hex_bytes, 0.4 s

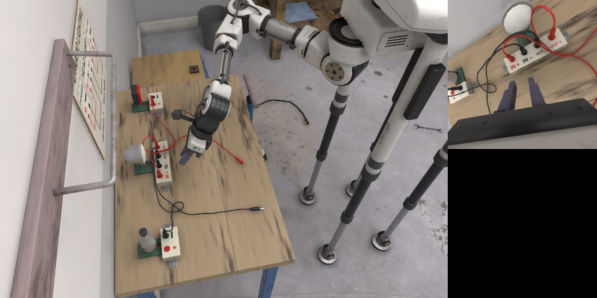R -147 907 674, -49 87 -11, 4 15 99, 26. Camera 992, -2 79 61, 100 2 0

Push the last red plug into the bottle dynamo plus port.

5DF9786557CB36DBA8C45
